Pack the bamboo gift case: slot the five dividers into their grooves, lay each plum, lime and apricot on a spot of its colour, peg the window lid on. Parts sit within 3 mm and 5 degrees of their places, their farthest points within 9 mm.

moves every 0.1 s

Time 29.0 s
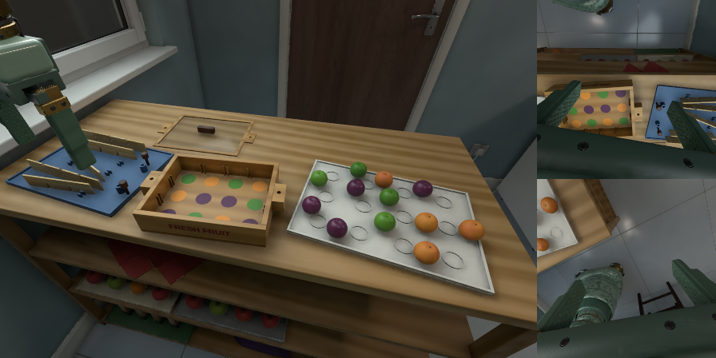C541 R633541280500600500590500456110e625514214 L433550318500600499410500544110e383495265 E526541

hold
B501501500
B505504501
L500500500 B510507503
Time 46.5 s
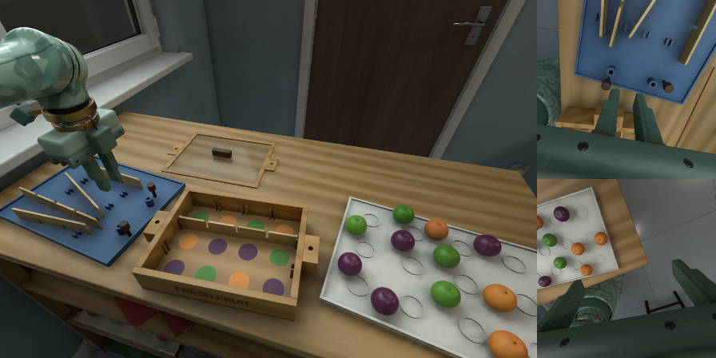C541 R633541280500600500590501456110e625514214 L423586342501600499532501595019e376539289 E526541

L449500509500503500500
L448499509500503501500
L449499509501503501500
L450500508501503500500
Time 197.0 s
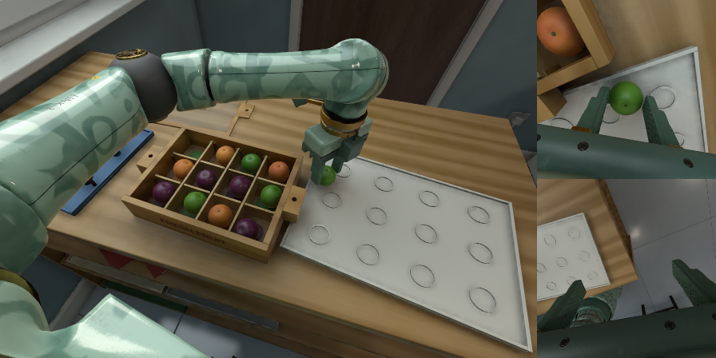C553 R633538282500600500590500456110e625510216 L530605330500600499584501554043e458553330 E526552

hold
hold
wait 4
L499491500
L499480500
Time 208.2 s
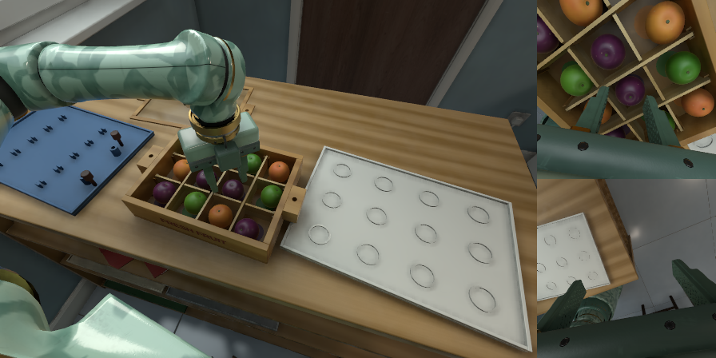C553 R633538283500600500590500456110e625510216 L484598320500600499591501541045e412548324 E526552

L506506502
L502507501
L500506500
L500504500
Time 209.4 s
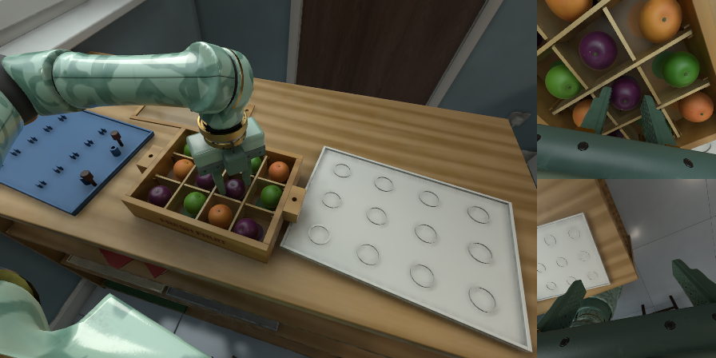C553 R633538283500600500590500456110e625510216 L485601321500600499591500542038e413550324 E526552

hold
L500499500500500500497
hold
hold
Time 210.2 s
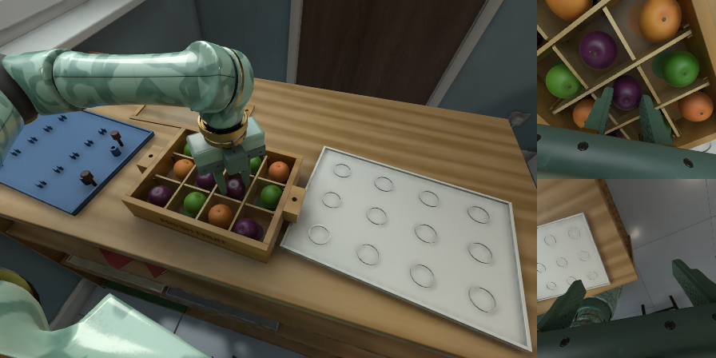C553 R633538283500600500590500456110e625510216 L485601321500600499591500542038e413550324 E526552

hold
L500500500
hold
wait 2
L500491499
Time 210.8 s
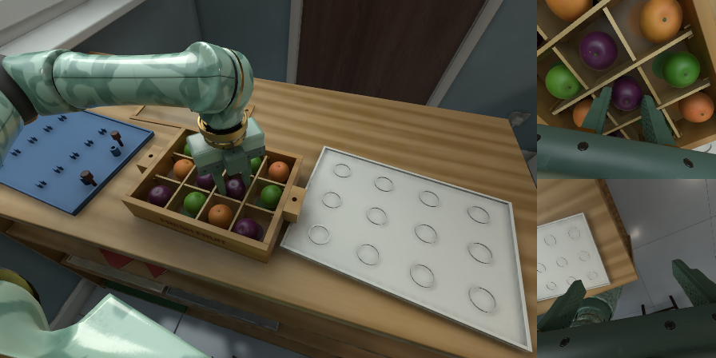C553 R633538283500600500590500456110e625510216 L485601321500600499591501542038e413550324 E526552

L501483497
L505480487500499500500
L509482474500497500500
L513489463500496500500
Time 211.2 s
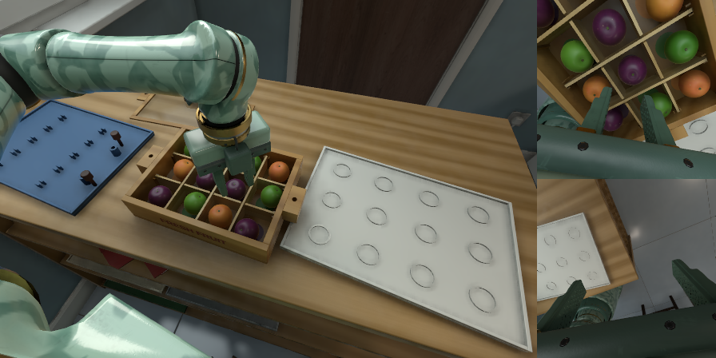C553 R633538283500600500590500456110e625510216 L488593313500600500590500545038e416545326 E526552

L515497459500497500500
L512503468500498500500
L507507481499498500500
L503505491
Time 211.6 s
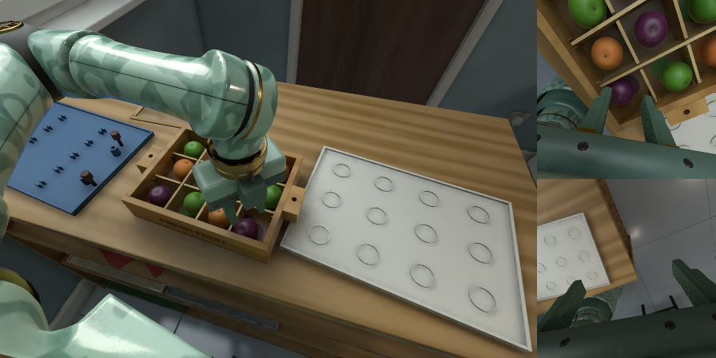C553 R633538283500600500590500456110e625510216 L492595301500600499588501548038e425544329 E526552

hold
hold
hold
L500503501500495500500
L500506501500490500500
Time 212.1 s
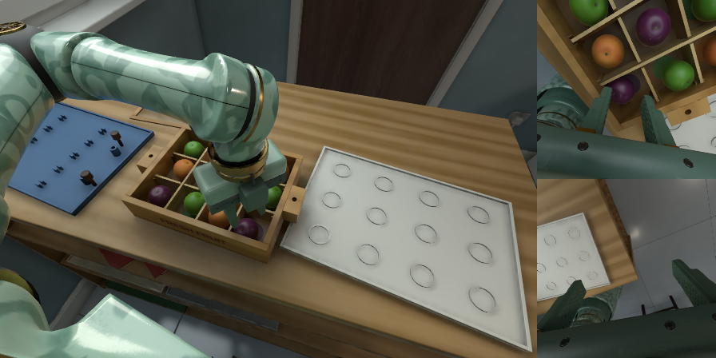C553 R633538283500600500590500456110e625510216 L492595301500600499587501550038e426545330 E526552

L499507500500488500500
L499507500500489500500
L500506500
L500504500
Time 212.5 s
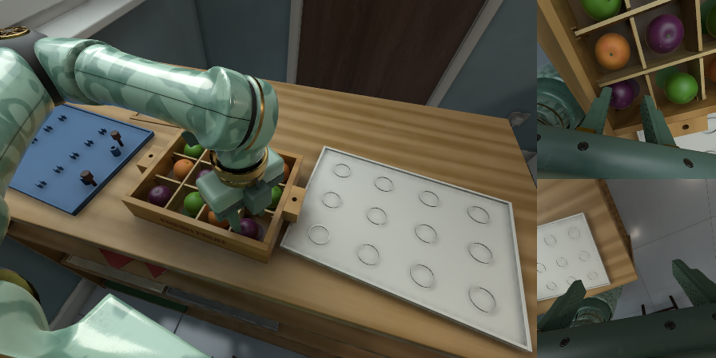C553 R633538283500600500590500456110e625510216 L492599301500600499579501562038e425546329 E526552

L502501501
L503499502
L504498503
L505498504
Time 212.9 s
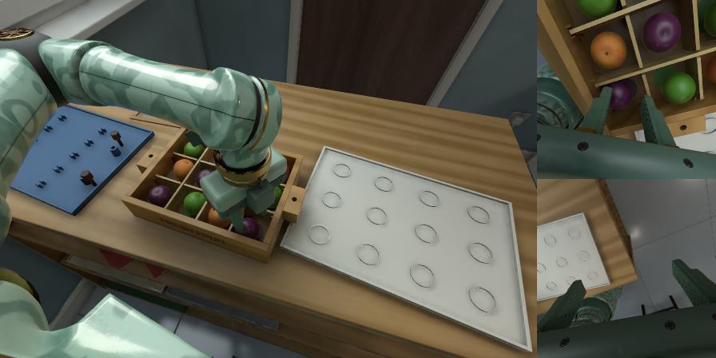C553 R633538283500600500590500456110e625510216 L493599302500600499579501562038e426546329 E526552

L505499504
L504499503
L502497501
L500495500
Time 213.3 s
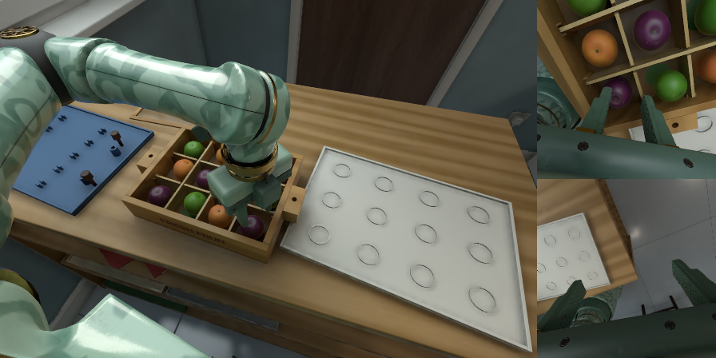C553 R633538283500600500590500456110e625510216 L495598304500600499579501562038e428546330 E526552

hold
hold
hold
hold
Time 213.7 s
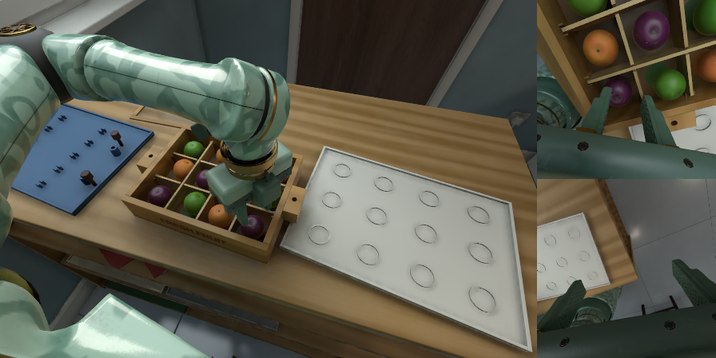C553 R633538283500600500590500456110e625510216 L495597304500600499579501562038e427545330 E526552

L500493500
L501487502
L505488512500505500500
L509492521500510500500
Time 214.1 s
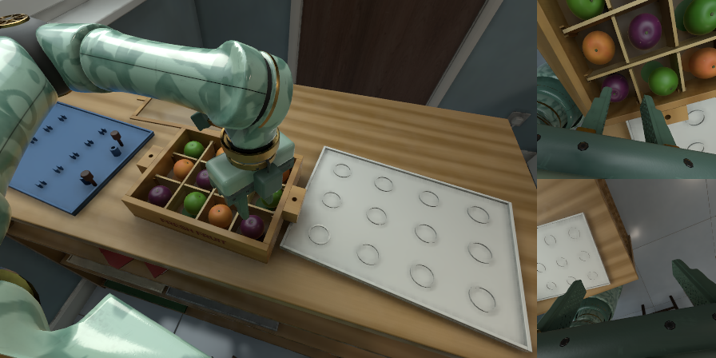C553 R633538283500600500590500456110e625510216 L496594306500600499580501559038e428543330 E526552

L512497526500513500500
L512500526501513500500
L508504519501508500500
L504506510500503499500e502511500
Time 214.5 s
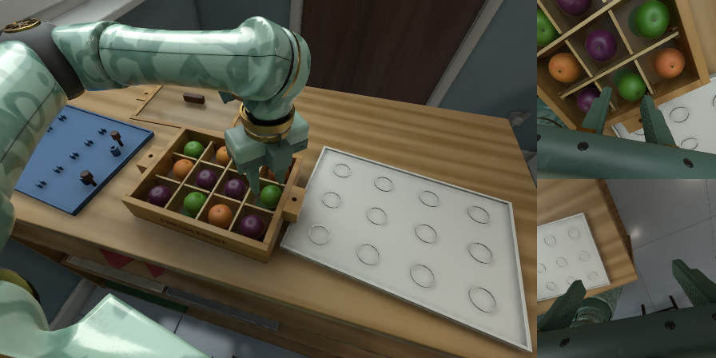C553 R633538283500600500590500456110e625510216 L501594316499600499589501545038e430544331 E526552

L501505504
L500502501
L500499500501500500500
hold
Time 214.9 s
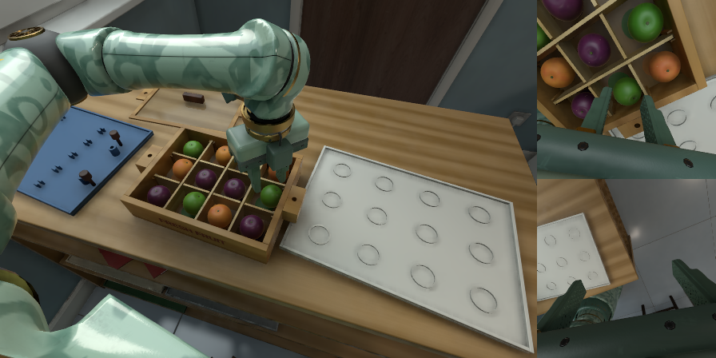C553 R633537282500600500590500456110e625510215 L501595317500600499590500545038e430546330 E526552

hold
L500504499
L500507499
L499508499
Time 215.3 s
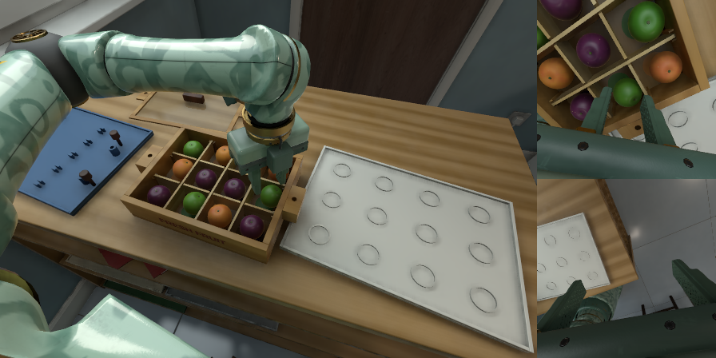C553 R633537282500600500590500456110e625510215 L501596317500600499590500545038e430547330 E526552

L499508499
L499506500
L500504500
L498502498
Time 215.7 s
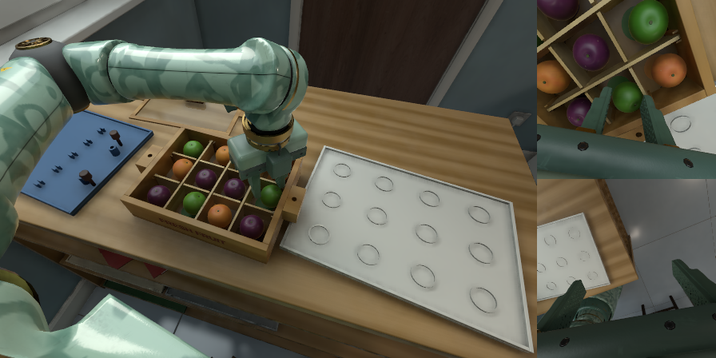C553 R633537282500600500590500456110e625510215 L501599317500600499590500545038e430549330 E526552

L496499497
L495498497
L494498497
L494498497
